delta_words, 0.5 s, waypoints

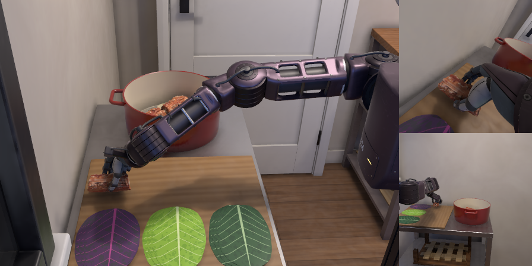R -204 701 861, -40 91 -13, -30 0 95, 43, tips 12 10 104, 20 67 105, 5 66 105, -8 34 49, -18 34 44. Base. Camera 763, 1 55 84, 100 -2 0

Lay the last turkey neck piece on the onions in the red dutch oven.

R right 39 up 83 away 79 ccw 13 close 14t502509499i499494499m500496499r500500500l500500499 B500500500
